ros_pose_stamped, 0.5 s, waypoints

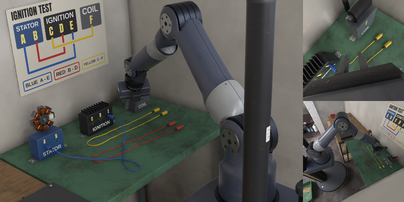R 699 -188 71, 46 -24 -86, -48 -88 -2, 28. Base. Camera -522 882 774, 66 -64 -39, -71 -70 -5
pose: {position: {x: 0.6994, y: -0.1878, z: 0.0712}, orientation: {x: 0.933, y: -0.242, z: 0.261, w: 0.059}}
gripper: {position: 0.0277}
base: {forward: 0.0000, left: 0.0000, turn_left: 0.000}

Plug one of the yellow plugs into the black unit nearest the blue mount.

pose: {position: {x: 0.6975, y: -0.2727, z: 0.0571}, orientation: {x: 0.824, y: -0.501, z: 0.229, w: 0.130}}
base: {forward: 0.0001, left: 0.0000, turn_left: 0.000}
